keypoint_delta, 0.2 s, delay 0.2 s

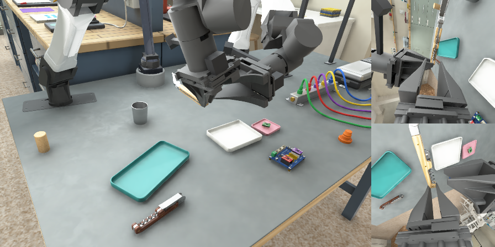R 53 246 491, 38 92 4, 77 -35 54, 14. L 74 238 531, -80 35 -49, 29 94 18, 32. Camera 383, 3 53 85, 100 -5 0

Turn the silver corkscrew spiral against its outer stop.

R500500500508496506492504494 L495506498489499522490499520
